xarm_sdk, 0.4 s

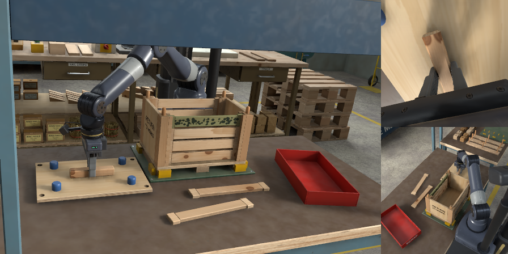R 456 -475 28, 0 1 -100, -100 0 0, 26. Base. Camera 1649 -642 635, -87 36 -34, 35 93 10
arm.set_servo_cartesian([456.2, -475.1, 27.7, 179.9, 0.3, -89.8])
arm.set_gripper_position(198)
base.move(0.0, 0.0, 0.0)

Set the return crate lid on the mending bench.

arm.set_servo_cartesian([456.4, -474.9, 23.2, 179.9, 0.3, -89.8])
arm.set_gripper_position(107)
base.move(0.0, -0.1, 0.0)
